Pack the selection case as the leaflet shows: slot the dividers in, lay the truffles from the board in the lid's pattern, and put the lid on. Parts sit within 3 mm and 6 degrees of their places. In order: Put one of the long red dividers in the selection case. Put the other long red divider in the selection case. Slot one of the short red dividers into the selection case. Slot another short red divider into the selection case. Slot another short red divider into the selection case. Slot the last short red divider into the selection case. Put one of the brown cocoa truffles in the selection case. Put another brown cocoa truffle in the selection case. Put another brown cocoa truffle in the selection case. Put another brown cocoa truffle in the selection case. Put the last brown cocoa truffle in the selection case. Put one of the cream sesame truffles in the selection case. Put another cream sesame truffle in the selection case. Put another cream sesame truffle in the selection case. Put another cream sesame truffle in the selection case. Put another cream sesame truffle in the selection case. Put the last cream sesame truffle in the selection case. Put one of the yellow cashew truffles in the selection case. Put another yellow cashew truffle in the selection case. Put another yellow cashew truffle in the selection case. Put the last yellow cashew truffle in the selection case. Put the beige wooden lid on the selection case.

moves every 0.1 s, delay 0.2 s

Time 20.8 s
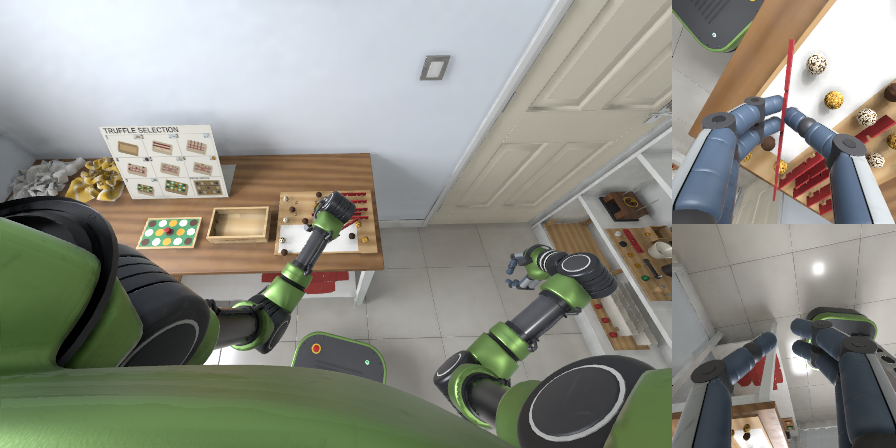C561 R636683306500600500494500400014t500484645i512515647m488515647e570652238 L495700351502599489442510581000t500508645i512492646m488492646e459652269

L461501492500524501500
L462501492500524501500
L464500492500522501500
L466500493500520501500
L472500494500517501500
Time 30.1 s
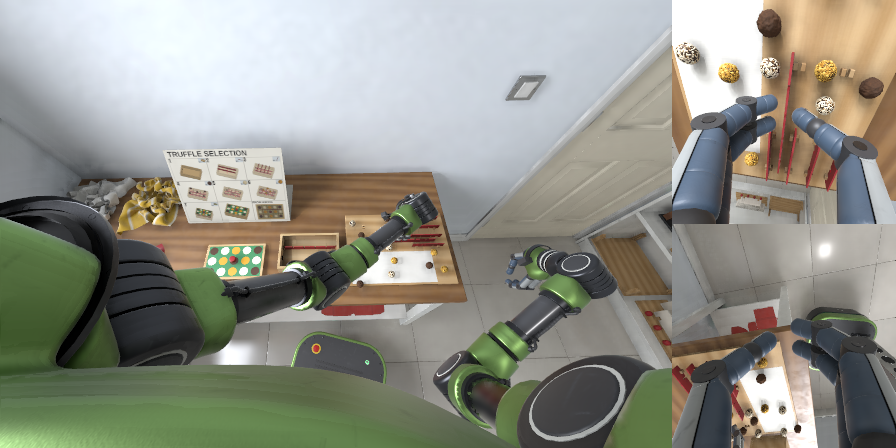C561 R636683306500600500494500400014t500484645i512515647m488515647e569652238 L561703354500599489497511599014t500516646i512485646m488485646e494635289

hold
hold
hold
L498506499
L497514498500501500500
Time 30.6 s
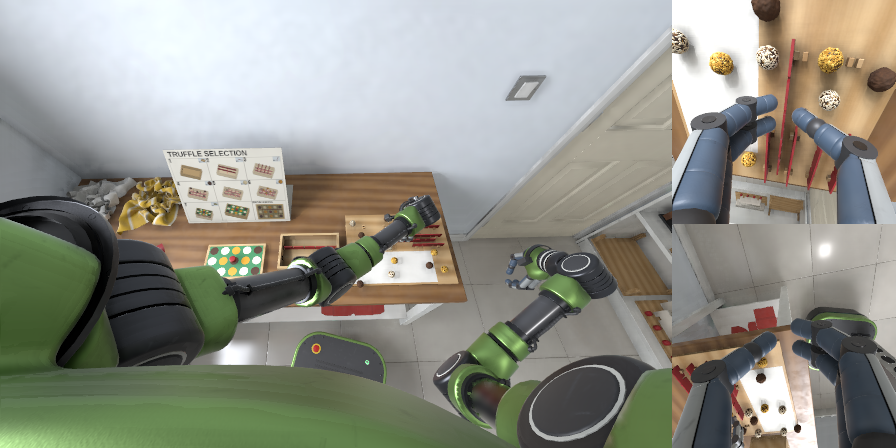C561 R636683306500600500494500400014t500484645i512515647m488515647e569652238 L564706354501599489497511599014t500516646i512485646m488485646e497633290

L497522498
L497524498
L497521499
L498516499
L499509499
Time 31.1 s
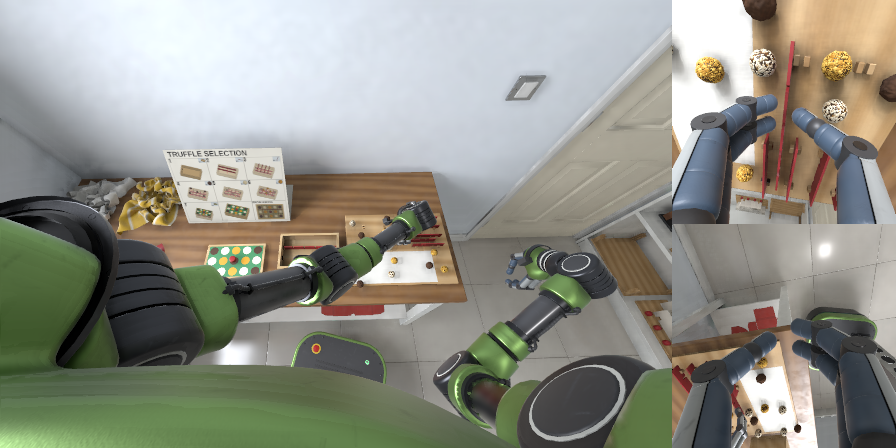C561 R636683306500600500494500400014t500484645i512515647m488515647e569652238 L563713354500599489497511599014t500516646i512485646m488485646e497632291

hold
hold
Lt500496500i500504500m500504500
Lt500495500m500505500
Lt500495500i500505500
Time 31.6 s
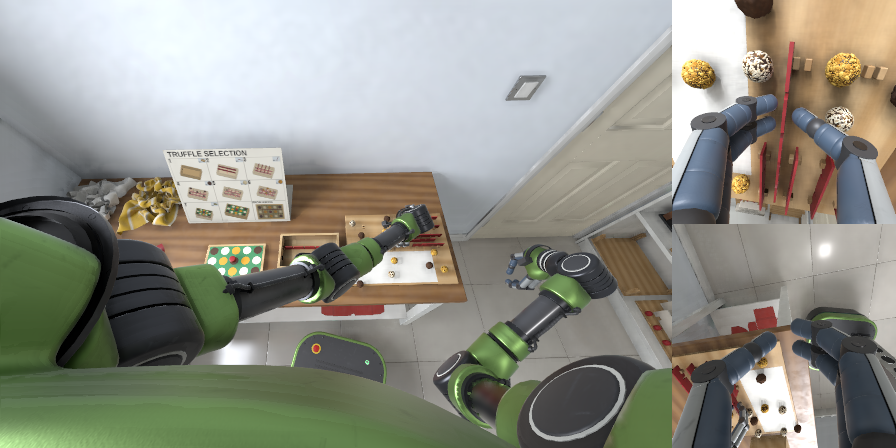C561 R636683306500600500494500400014t500484645i512515647m488515647e569652238 L563716354500599489497511599014t500516646i512486646m488485646e498631292

Lt500495500i500505500m500505500
Lt500495500i500505500m500505500
Lt500495500i500505500m500505500
Lt500498499i500501499m500501499
Lt500494497i500504498m500504498
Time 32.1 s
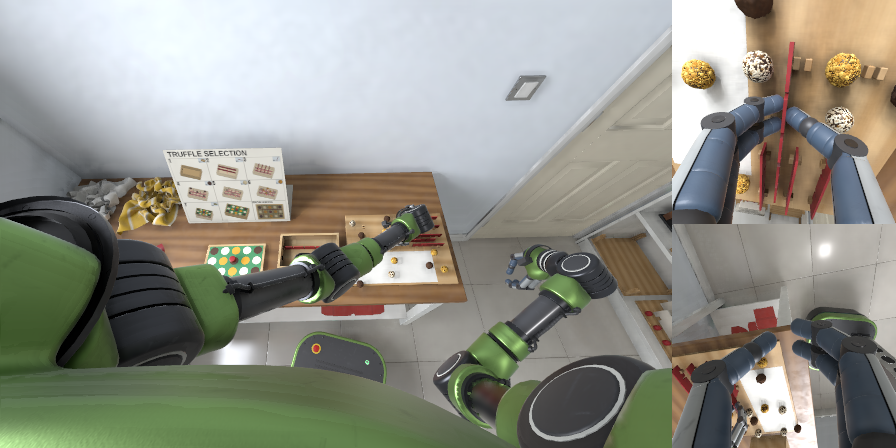C561 R636683306500600500494500400014t500484645i512515647m488515647e569652238 L563716354500599489497511599001t500510646i512492647m488492647e498631292

Lt500490494i500507496m500507496
Lt500490495
Li500508496m500508496
Li500508497m500508497
hold
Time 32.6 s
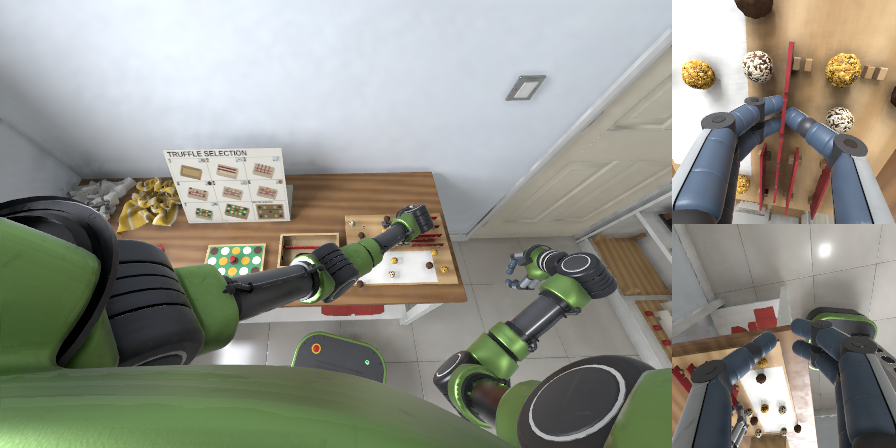C561 R636683306500600500494500400014t500484645i512515647m488515647e569652238 L563717354500599489497511599000t500508645i512492646m488492646e498631292

hold
hold
hold
L498498500
hold
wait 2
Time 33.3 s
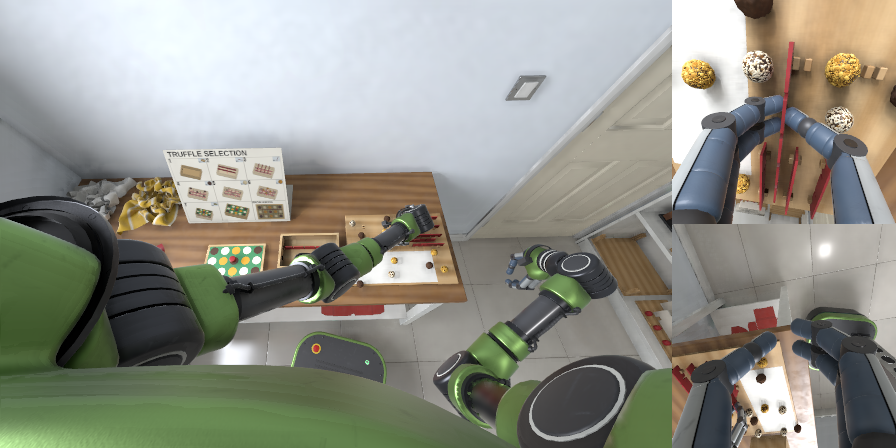C561 R636683306500600500494500400014t500484645i512515647m488515647e569652238 L563716354500599489497511599000t500508645i512493646m488493646e498631292

L499490499
L498480499
L496464499
L489454497
L472460494500500501500
L453473490
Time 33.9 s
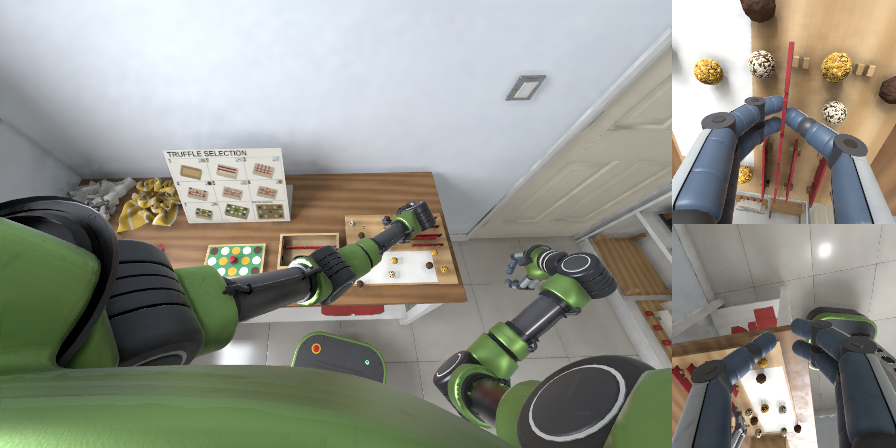C561 R636683306500600500494500400014t500484645i512515647m488515647e569652238 L563711354500599490497510599000t500508645i512493646m488493646e496633290

L439487488500500502500
L432495486
L430499486
L430501486499500502500
L430501486
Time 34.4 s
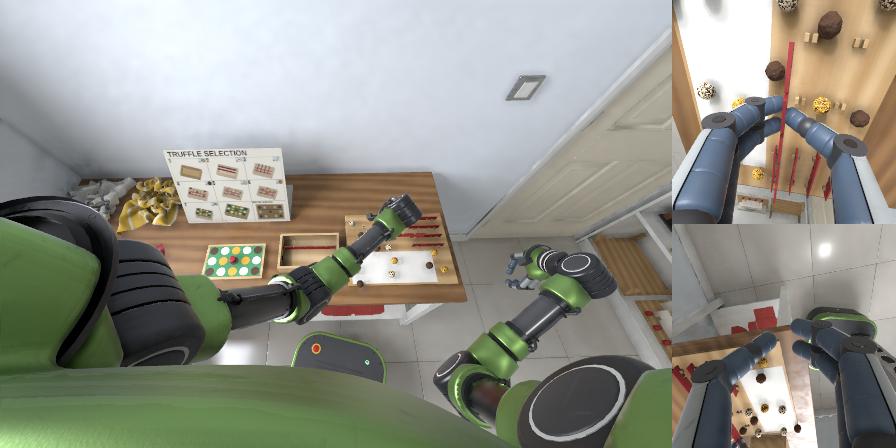C561 R636683306500600500494500400014t500484645i512515647m488515647e569652238 L545700351499600490497510599000t500508645i512493646m488493646e481644281

L430501487500500502500
L431501486500500502500
L431501486
L431500486500500502500
L431500486
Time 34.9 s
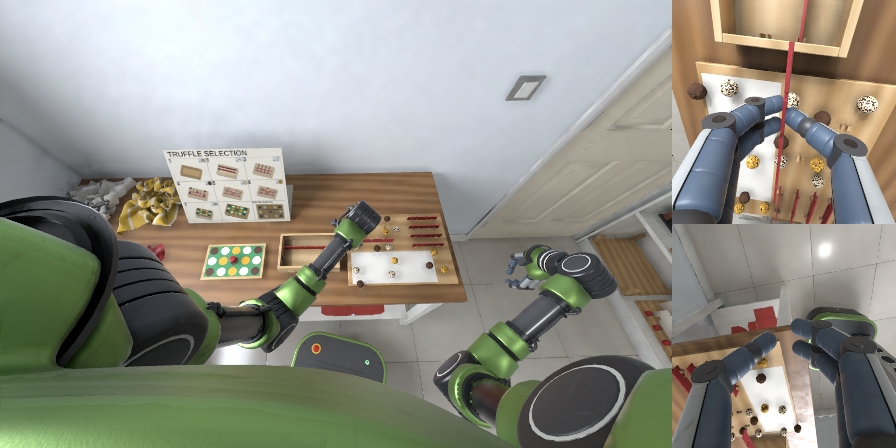C561 R636683306500600500494500400014t500484645i512515647m488515647e570652238 L516700345498599490497510599000t500508645i512493646m488493646e462652268

L431501486500500502500
L431501486
L433501487500500502500
L437501488500500502500
L449500489
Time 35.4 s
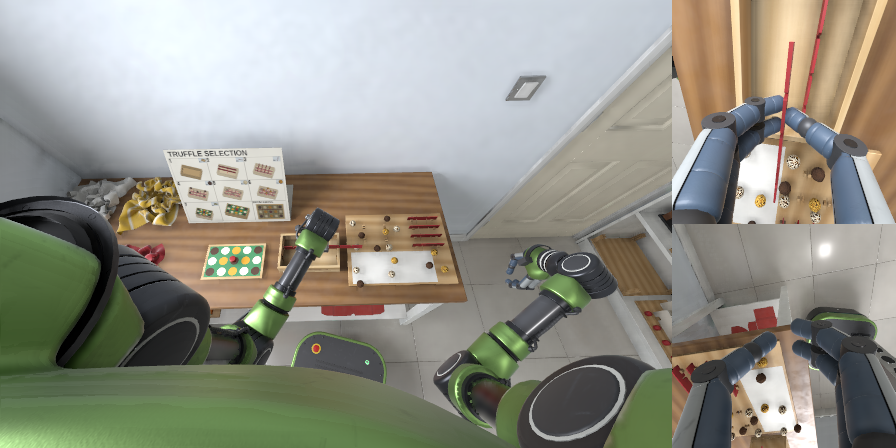C561 R636683307500600500494500400014t500484645i512515647m488515647e570652238 L490701341496599490497510599000t500508645i512493646m488493646e450653253

L462500492500500502500
L477500495
hold
hold
hold
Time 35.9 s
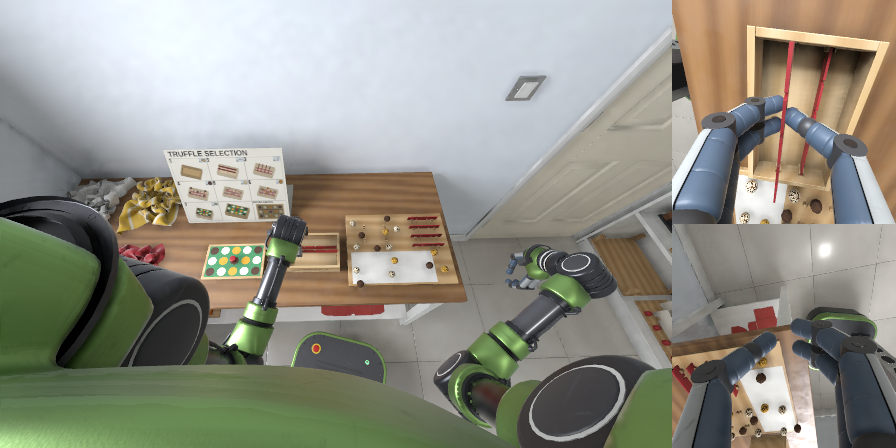C561 R636683307500600500494500400014t500484645i512515647m488515647e570652238 L467701337494599489497510599000t500508645i512493646m488493646e448652242

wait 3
L500500499
Li500509496m500509496
L500500499
hold
hold
L501500499501501500500
L502501499
L502504499501501500500
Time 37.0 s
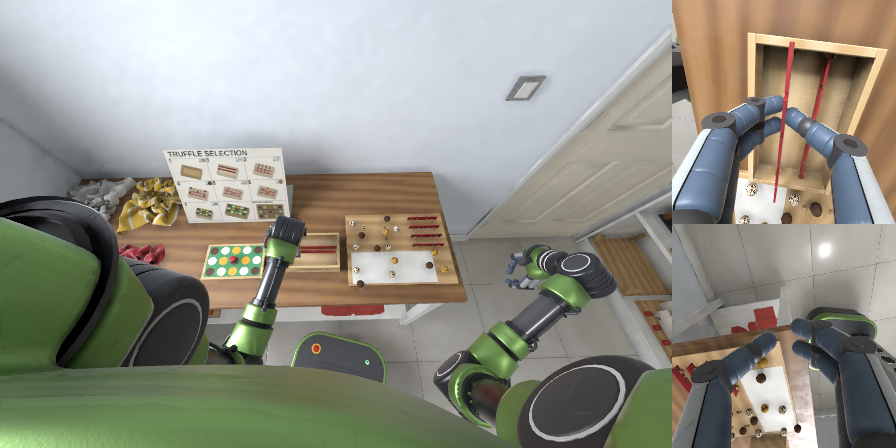C561 R636683307500600500494500400014t500484645i512515647m488515647e570652238 L467701336493599489497510599000t500508645i512493646m488493646e447652242

L501507499
L500510499
L500511500
L502511500
L504510500
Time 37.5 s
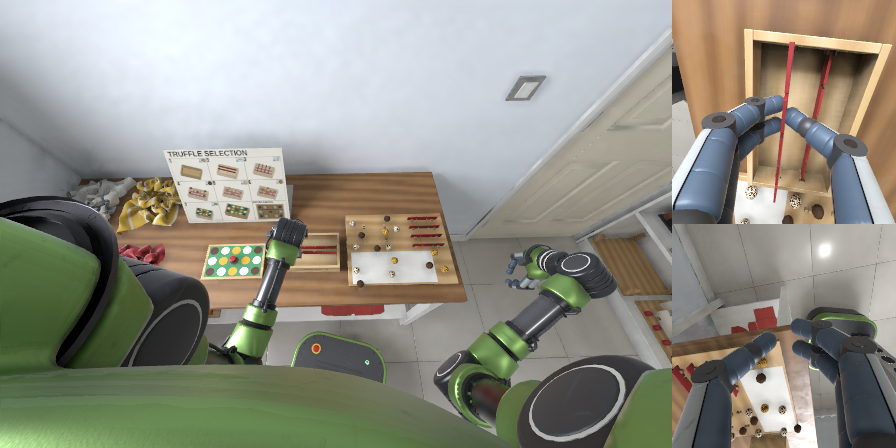C561 R636683307500600500494500400014t500484645i512515647m488515647e570652238 L467703336493599490498509600000t500508645i512493646m488493646e447652242

L503510499501500499500
L501511499501500498500
L499513499500500495500
L497514499500500493500
L497515499
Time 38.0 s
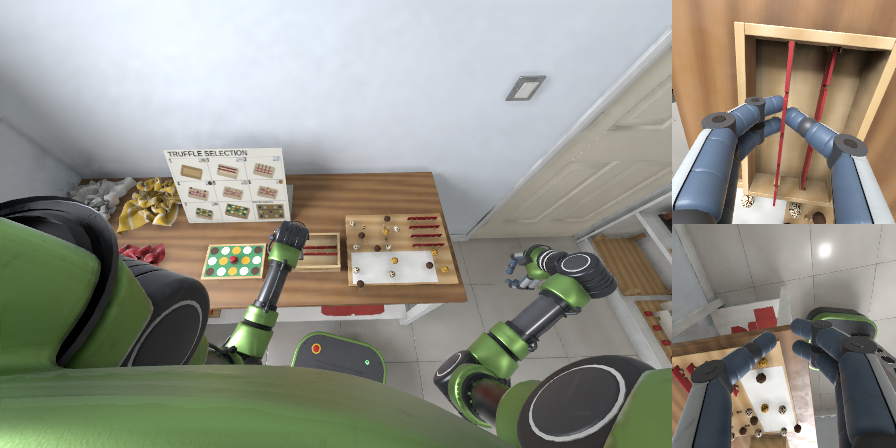C561 R636683307500600500494500400014t500484645i512515647m488515647e570652238 L468708337494599491498509600000t500508645i512493646m488493646e447652241

L498515499
L499514499
L499512499
L499507500
hold
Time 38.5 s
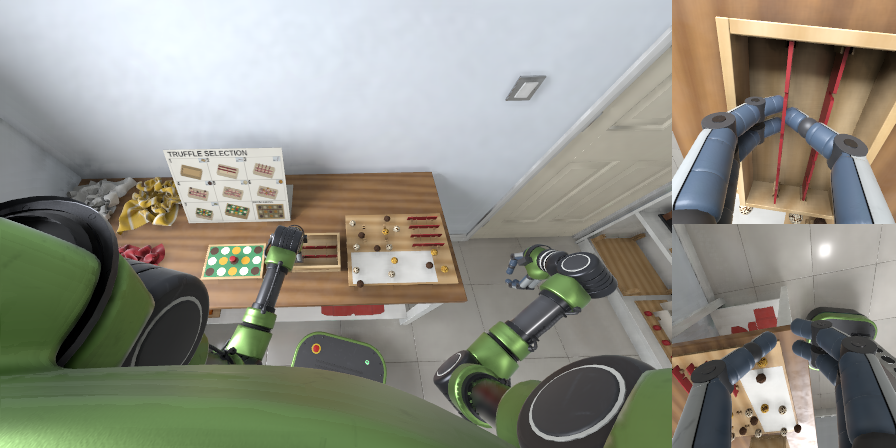C561 R636683307500600500494500400014t500484645i512515647m488515647e570652238 L468714336500600491498509600000t500508645i512493646m488493646e447652240

hold
hold
R493502506 Lt500494497i500506497m500507497
R485505513499499500500 L499499499t500498499i500502499m500502499
R474509525498498500500 L499492499t500501500i500499500m500499500
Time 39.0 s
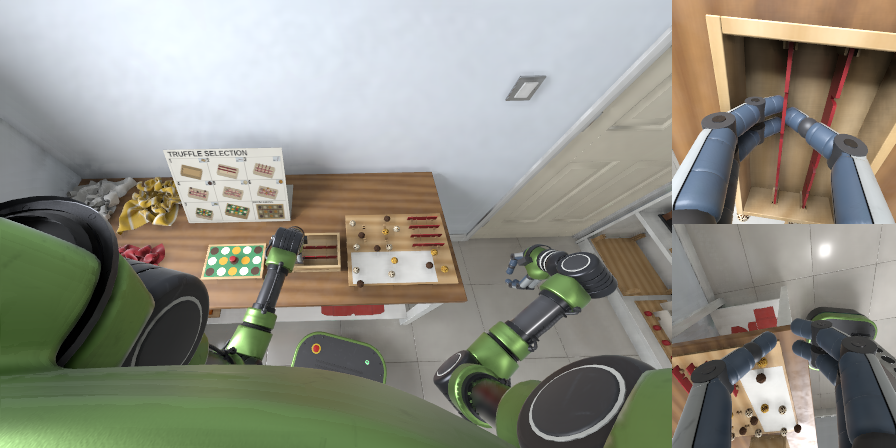C561 R636683307500600500494500400014t500484645i512515647m488515647e570652238 L468716337500600491498509600000t500508645i512493646m488493646e447652241

R465513534498498500500 L499483500t500502500i500498500m500498500
R457516542497498500500 L499468500t500503500i500497500m500497500
R453518545497498500500 L497457500t500500499i500499500m500500499
R451518547497497500500 L488452504501495500500t500504500i500495500m500495500
R451518547498497500500 L478456508501489500500t500513500i500487500m500487500
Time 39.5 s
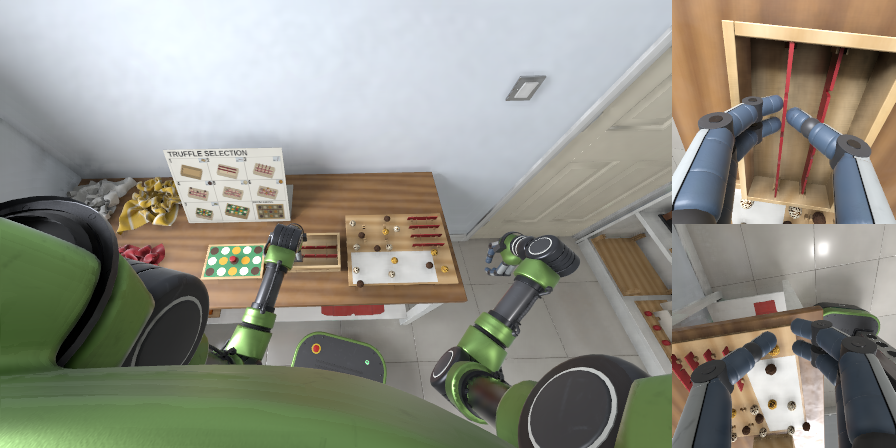C561 R624688319500600496496496400014t500484645i512515647m488515647e568652240 L468710337500600491498509600004t500511645i512490646m488490646e447652240

R451518547498497500500 L468468513501483500500t500513501i500487500m500486501
R452519547498497500500 L461480516502480500500
R453520546498498500500 L458489517502478500500t500504500
R456521542498498500500 L457492518502478501500t500502500
R467522531 L457493518502478501500
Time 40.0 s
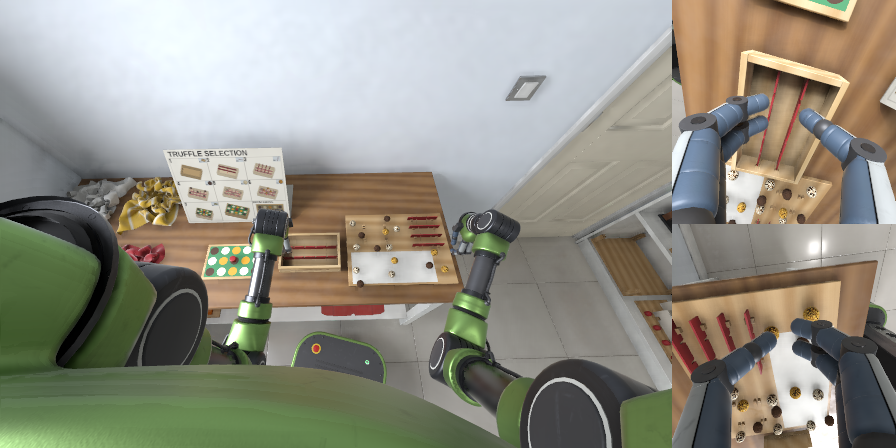C561 R604696340501600492501492400014t500484645i512515647m488515647e568651248 L457695341502600493479507598029t500524645i512477646m488477647e450652243

R479522519499499501500 L457493518502478501500
R490515508500499501500 L457493517502477502500
R496508502 L458493517502477502500
L458493517502477502500
R500500499 L458493518502478502500
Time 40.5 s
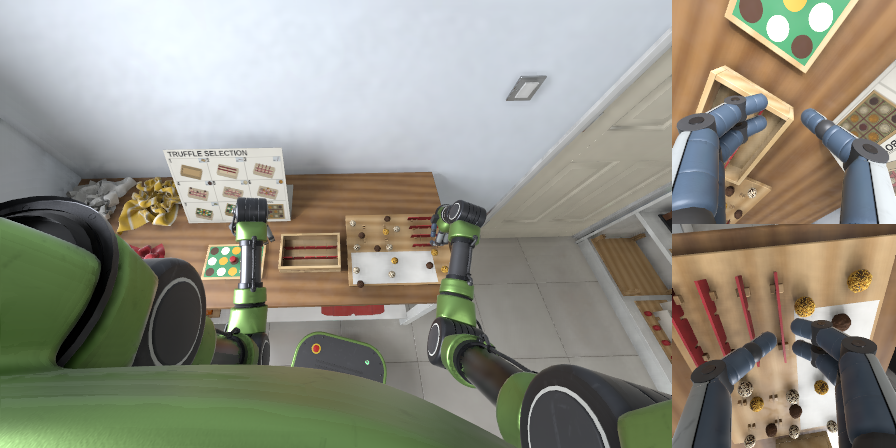C561 R593705350500599489502489401014t500484645i512515647m488515647e567649256 L439692349503600497449504586032t500525645i512476646m488476647e452653250

L459493517502479502500
L462493516501481502500
L469494512501484502500
L477496509501488502500
L487497505
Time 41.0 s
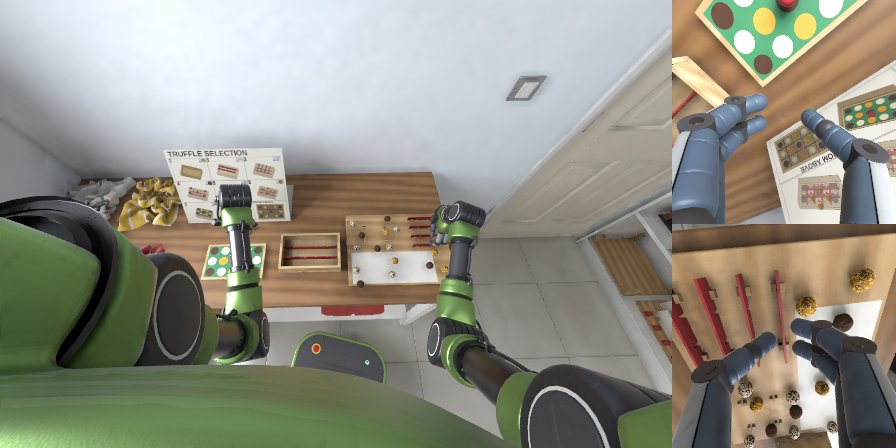C561 R593705350500599489503490401014t500484645i512515647m488515647e567649256 L422690357502600499425502566032t500525645i512476646m488476647e450653261

L494498501500497501500
hold
L500499499
hold
hold
hold
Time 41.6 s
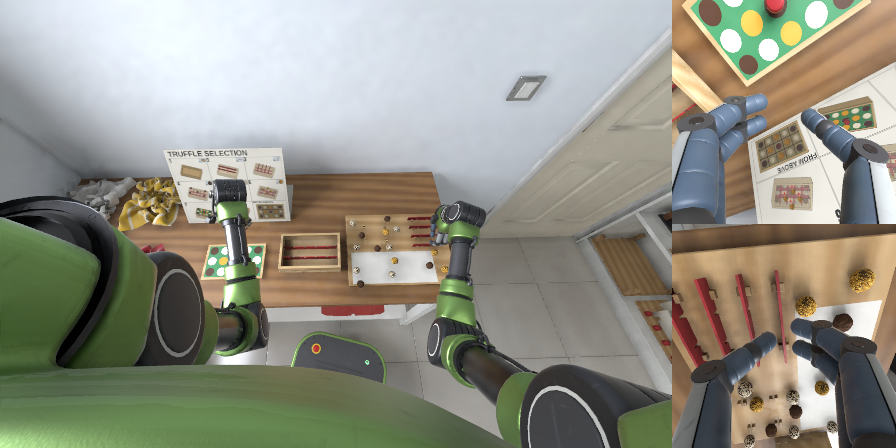C561 R593705350500599490503490401014t500484645i512515647m488515647e567649256 L418689359500600500420500560032t500525645i512476646m488476647e449653266

hold
R501500500 L501499499
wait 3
R499506498
R498514497
R497522497500501500500
R498525497
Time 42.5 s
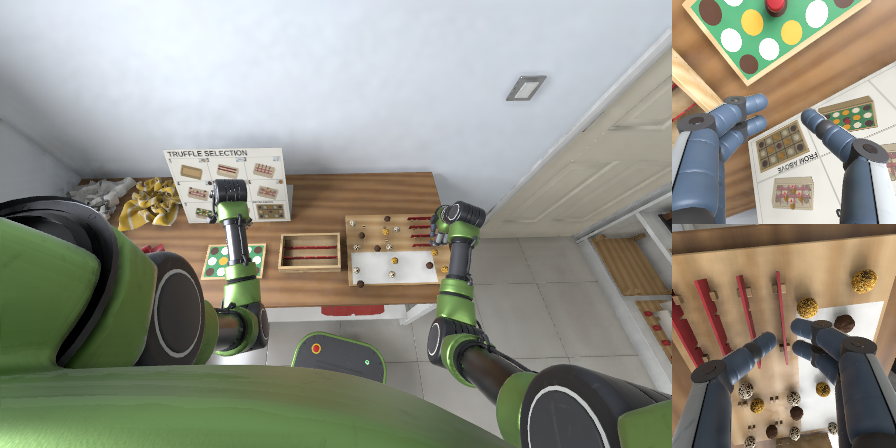C561 R593706350500599490503490401014t500484645i512515647m488515647e567649256 L418689359500600500420500560032t500525645i512476646m488476647e449653266

R498523498
R499517498
R500510499
hold
hold
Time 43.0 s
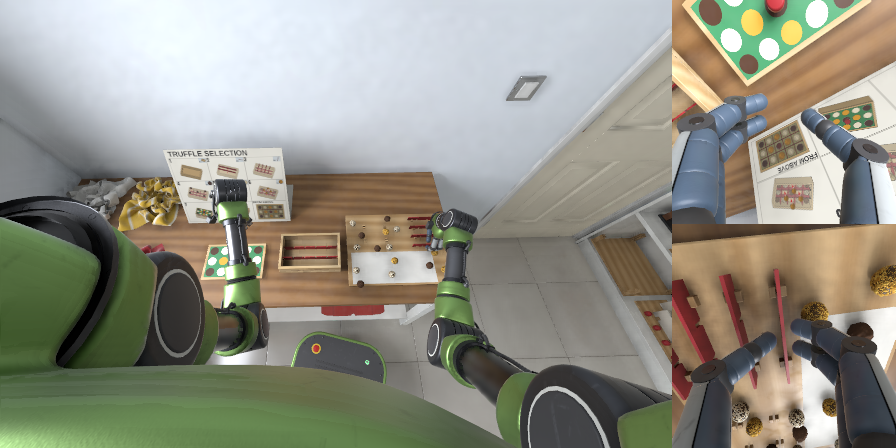C561 R592715349500599489502489401014t500484645i512515647m488515647e567649256 L418689359500600500420500560032t500525645i512476646m488476647e449653266

Rt500504500i500496500m500495500
R500499499t500505500i500495500
Rt500505500i500494500m500494500
Rt500505500i500494500m500494500
Rt500505500i500494500m500494500
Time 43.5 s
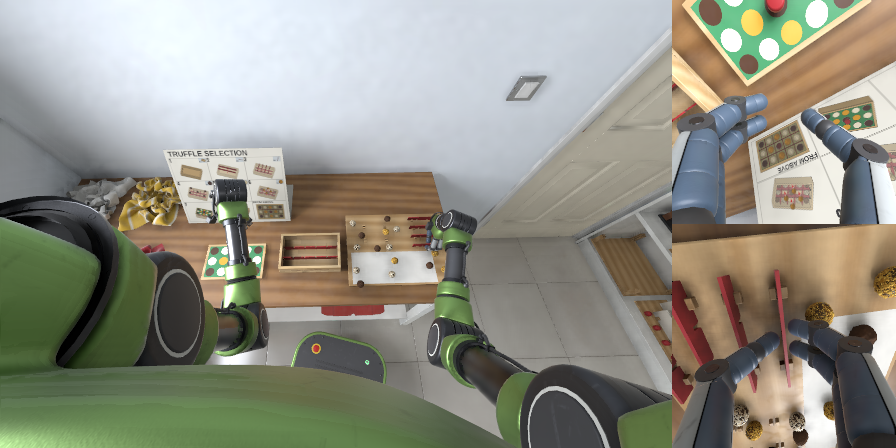C561 R592716349500599489502489401006t500488645i512511647m488511647e567649256 L418689359500600500420500560032t500525645i512476646m488476647e449653266

Rt500505500i500495500
Rt500503498i500497498m500497498
Rt500507496i500494497m500494497
Rt500510494i500492495m500491495
Rm500492496
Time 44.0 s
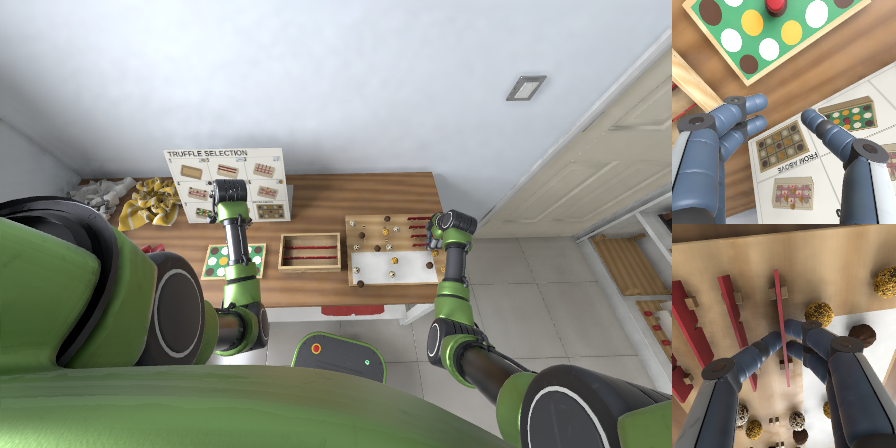C561 R592716350500599489502489401000t500491646i512507647m488507647e567649256 L418689359500600500420500560032t500525645i512476646m488476647e449653266

Rt500510495i500492496m500491496
Rt500510496i500492497
hold
hold
R500491499
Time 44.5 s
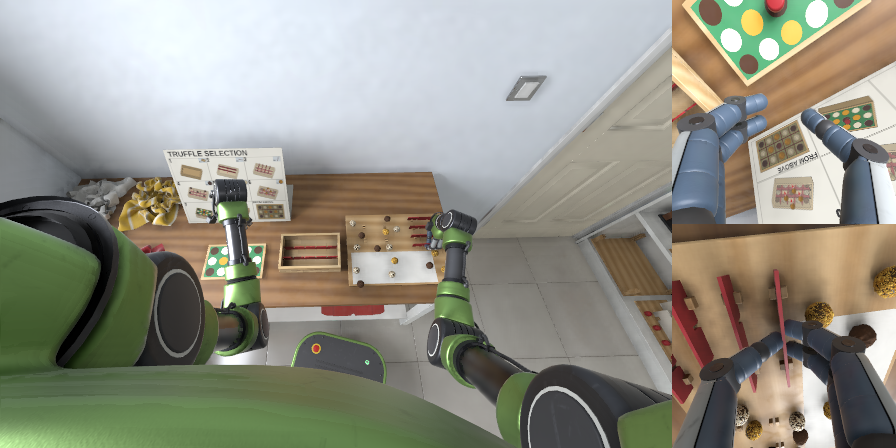C561 R592716349500599489502489401000t500492645i512507646m488507647e567649256 L418689359500600500420500560032t500525645i512476646m488476647e449653266

R499481499
R496465499500498499500
R491455499500496499500
R477460499500490499500
R462473498500484499500
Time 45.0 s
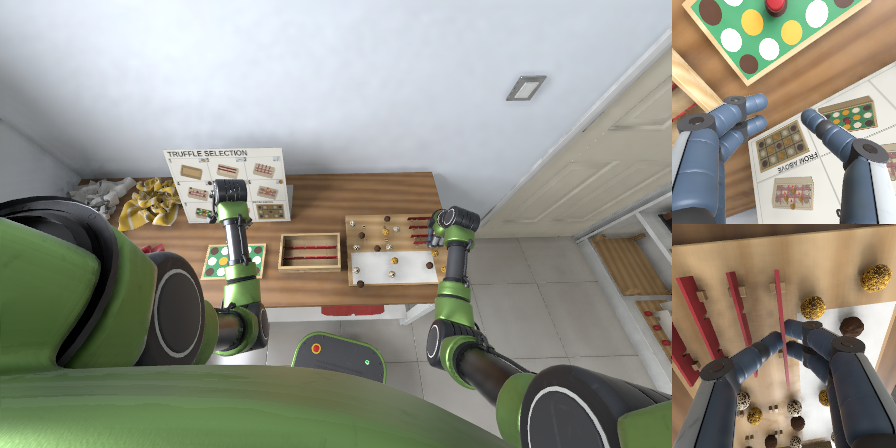C561 R592709350500599490503490401000t500492645i512507647m488507647e567649255 L418689359500600500420500560032t500525645i512476646m488476647e449653266

R450487498500479498500
R446495498500477498500
R444499499500476498500
R444500498501476499500
R444501498501476499500
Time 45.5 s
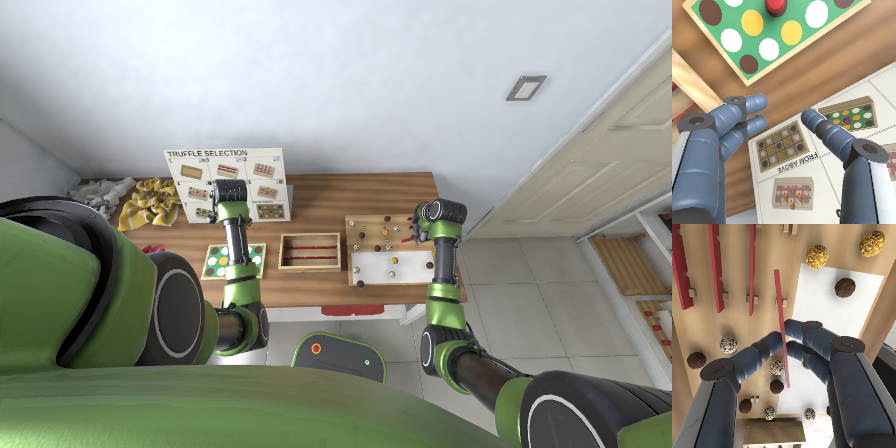C561 R575700349506599491527490404000t500492645i512507647m488507647e563650253 L418689359500600500420500560032t500525645i512476646m488476647e449653266

R445501498501477499500
R445501498501477499500
R445501498501477499500
R445501498501476499500
R445500498502476499500
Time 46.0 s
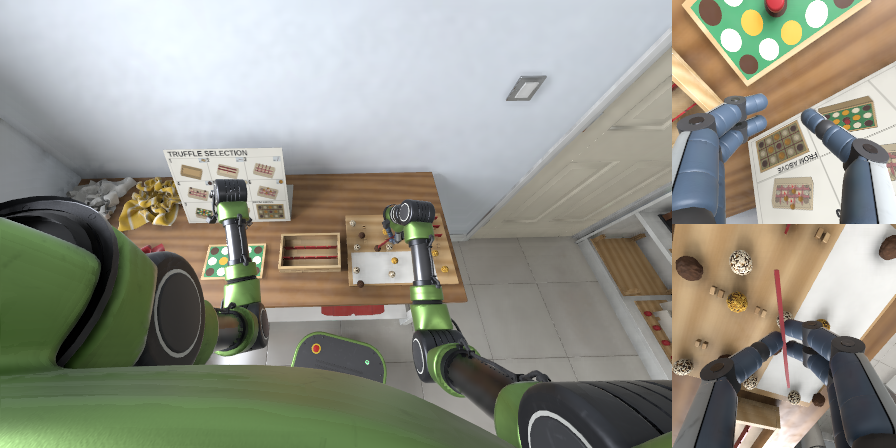C561 R551701349511599495558489419000t500492645i512507647m488507647e558650252 L418689359500600500420500560032t500525645i512476646m488476647e449653266

R445500498502476499500
R445500498502476499500
R445501498502477499500
R446501498502477500500
R447500498501477500500
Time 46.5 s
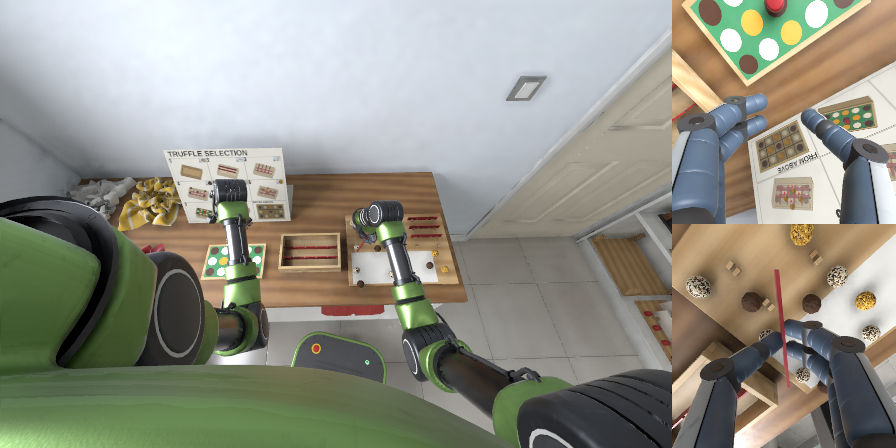C561 R528701349515599502582489444000t500492645i512507647m488507647e554650254 L418689359500600500420500560032t500525645i512476646m488476647e449653266

R451500498501479500500
R460500498501483500500
R471500498501487500500
R483499498501492501500
hold
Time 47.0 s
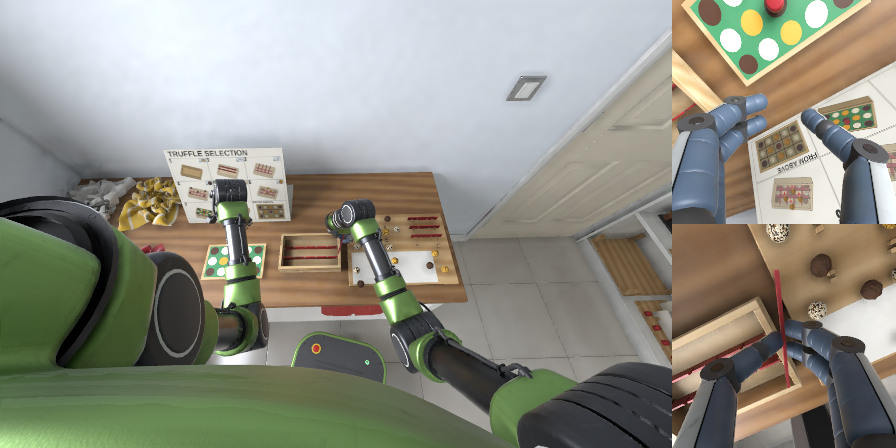C561 R508702349514599508595488470000t500492645i512507647m488507647e548648258 L418689359500600500420500560032t500525645i512476646m488476647e449653266

hold
R500500499
hold
hold
B499501505
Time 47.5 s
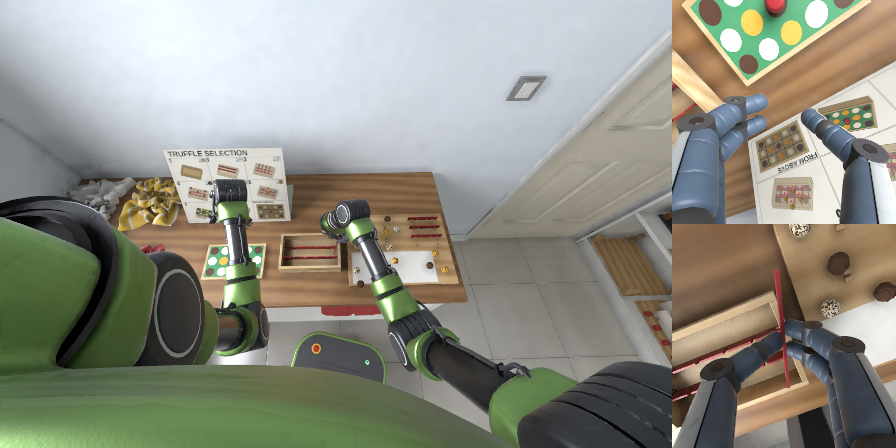C561 R504702349513599509596489475000t500492645i512507647m488507647e547647259 L418689359500600500420500560032t500525645i512476646m488476647e449653266

B497505518
B494510535
B492513549
B490515557
B490515557
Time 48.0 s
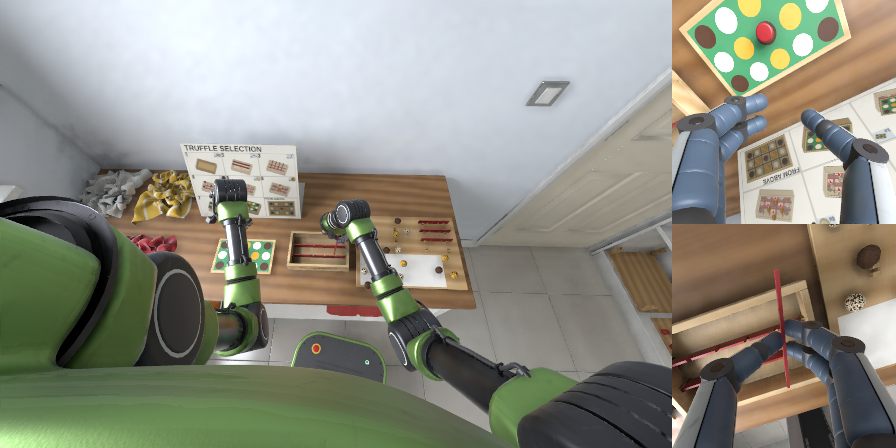C561 R504702349513599509596490475000t500492645i512507647m488507647e546647258 L417689358500600500420500560032t500525645i512476646m488476647e449653266

B492513549
B494509535
B497505518
hold
hold
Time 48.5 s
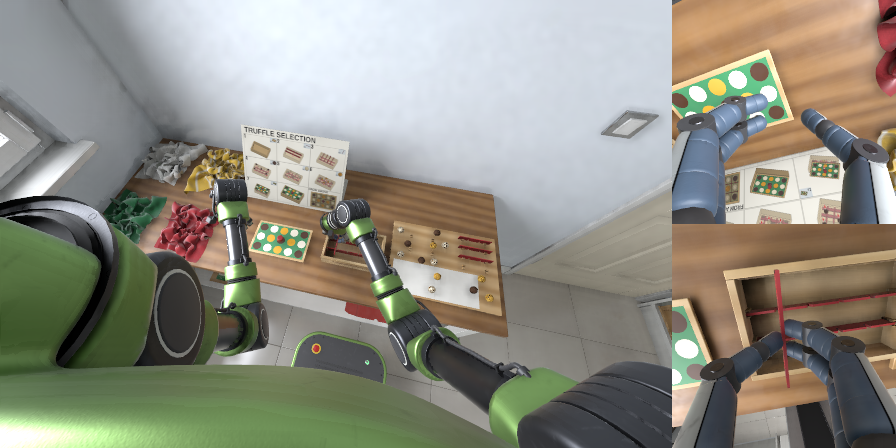C561 R506702349513599509596489475000t500492645i512507647m488507647e549647259 L419689359501600500420500560032t500525645i512476646m488476647e452653266

hold
hold
hold
hold
hold
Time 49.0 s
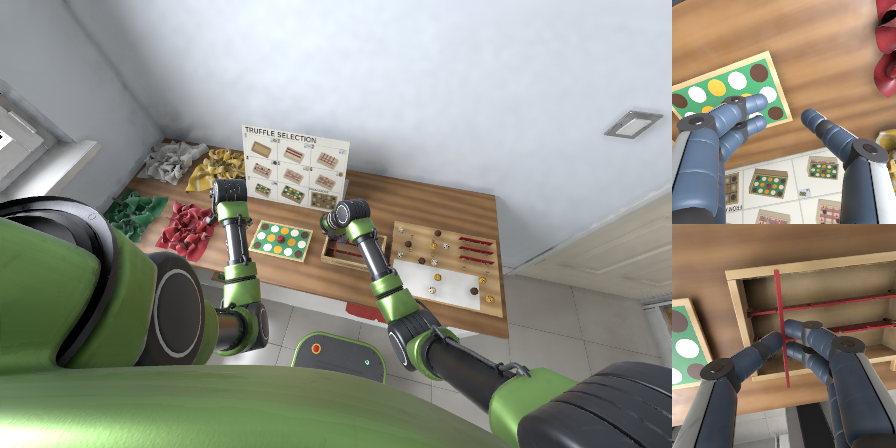C561 R504702349513599509596490475000t500492645i512507647m488507647e546647259 L418689359500600500420500560032t500525645i512476646m488476647e449653265

hold
R502500499500499500500
R503500498501499499500
R502503498501499499500
R501506498
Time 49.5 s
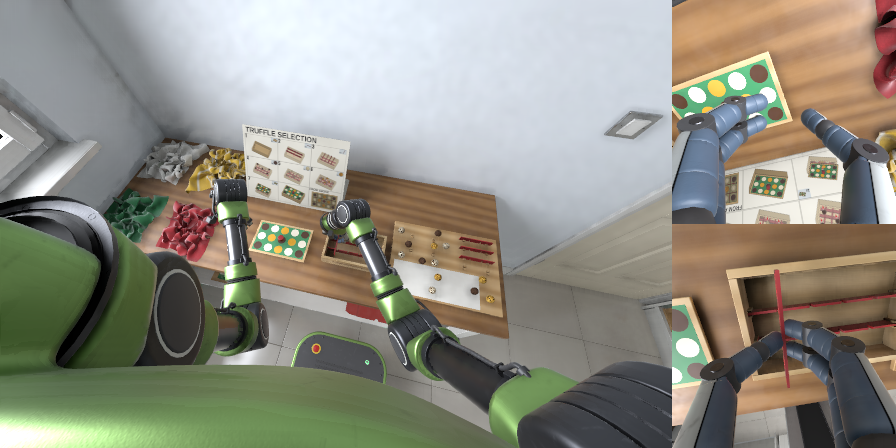C561 R504702349513599509596489476000t500492645i512507647m488507647e546647259 L418689359500600500420500560032t500525645i512476646m488476647e449653266

R501509498
R501511498
R500511497
R500511496
R500510496499500500500
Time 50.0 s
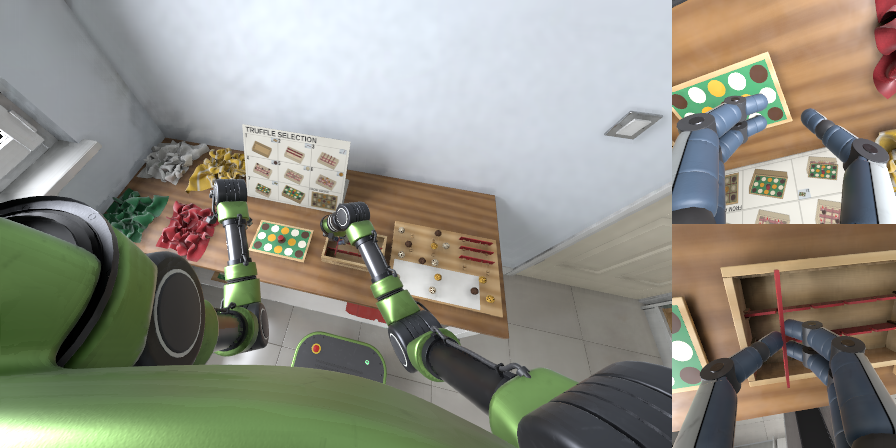C561 R505705349514599510596489476000t500492645i512507647m488507647e547647259 L418689359500600500420500560032t500525645i512476646m488476647e449653266

R500510498497500501500
R501510501493500502500
R502512503489500503500
R502513503491500503500
R501513502
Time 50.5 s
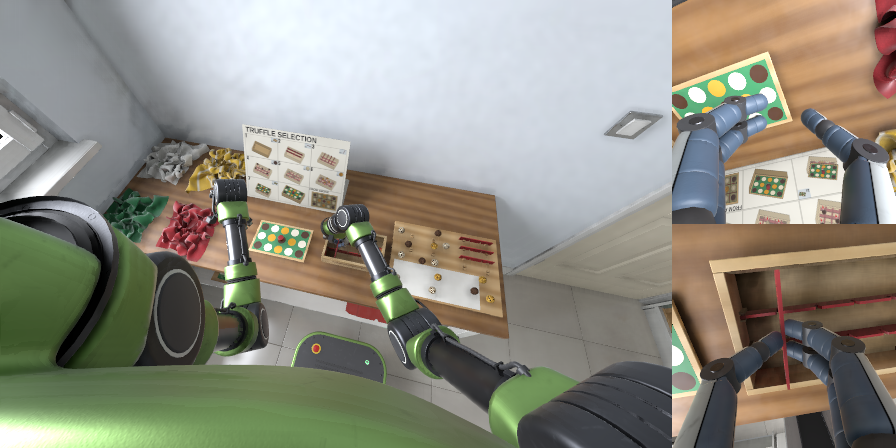C561 R505710348513599505597489477000t500492645i512507647m488507646e546647260 L418689359500600500420500560032t500525645i512476646m488476647e449653266

R501512499
R501511499
R501507499500500500500
hold
hold
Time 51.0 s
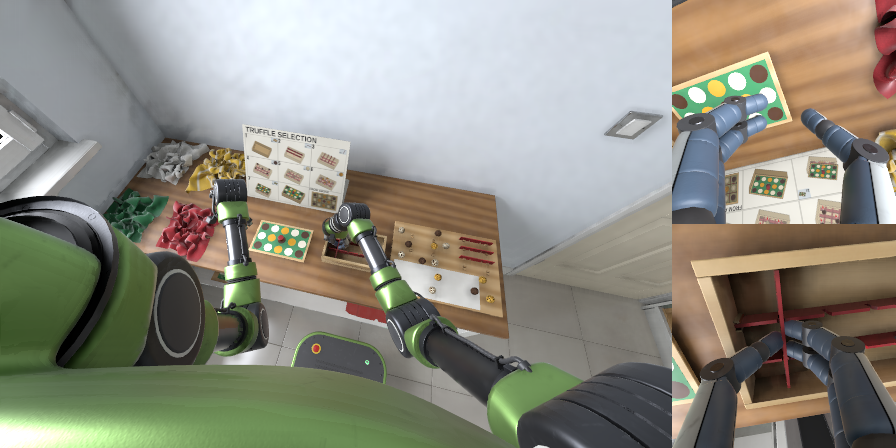C561 R505715349511599498597489477000t500492645i512507647m488507647e546645265 L418689359500600500420500560032t500525645i512476646m488476647e449653266

hold
Rt500507497i500493497m500493497
Rt500502499i500498499m500498499
Rt500499500i500501500m500501500
Rt500498500i500502500m500502500
Rt500497500i500504500m500503500
Rt500496500i500505500m500504500
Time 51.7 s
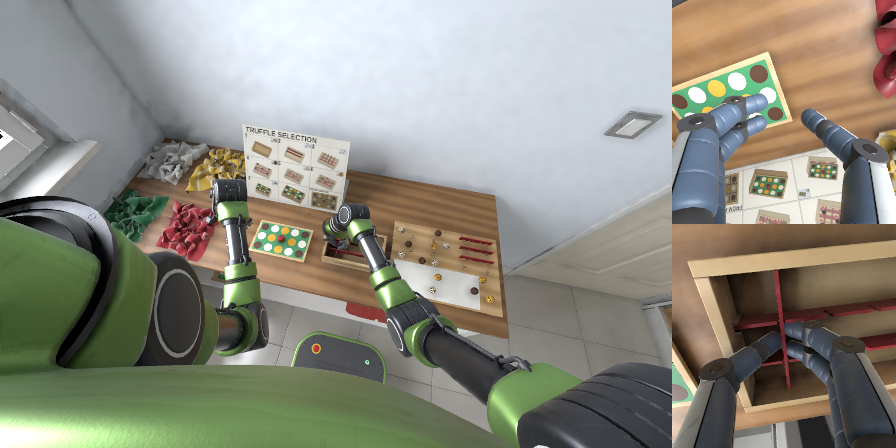C561 R505716349511599498597489477000t500490645i512508647m488508647e546645266 L418689359500600500420500560032t500525645i512476646m488476647e449653266

Rt500495500
hold
R500498500t500495501i500504501
R499491500t500495502
R500481500t500493502i500506501m500503500
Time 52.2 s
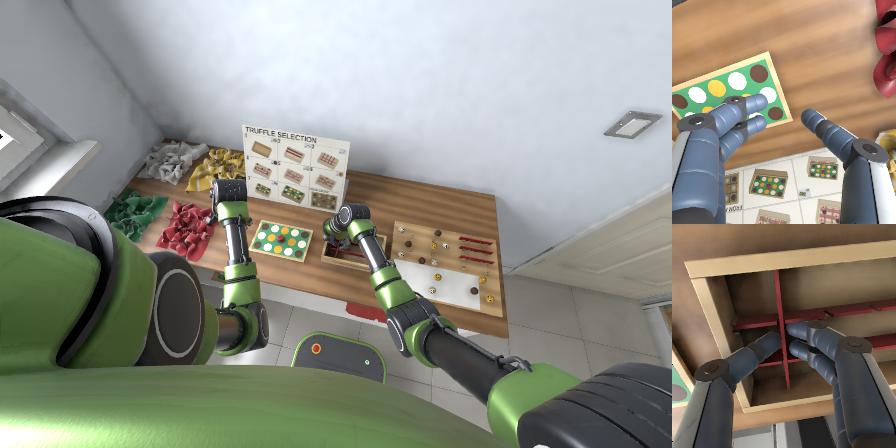C561 R505716349511599498597489477006t500489644i512511646m488512647e545645266 L418689359500600500420500560032t500525645i512476646m488476647e449653266

R504466499500501499500t500494501i500505500
R513456497500504500500t500499500
R531461495500510500500i500500499
R550475493499516500500t500502500i500498500
R563488492499521500500
